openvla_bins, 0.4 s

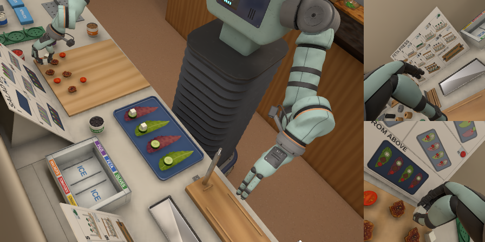R -523 -230 1195, -18 63 76, -93 15 -34, 13, tips 13 26 104, 18 52 106, 3 52 106. L 169 141 741, -17 62 76, 68 -49 55, 81, tips 13 10 103, 18 -89 104, 3 -90 105. Base. Camera 908, 17 -63 -76

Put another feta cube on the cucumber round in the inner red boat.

190 147 89 129 123 121 0 128 128 128 128 128 128 128 128 128 128 128 128 128 128 128 255 128 128 128 128 128 128 128 128 128 128 128 128
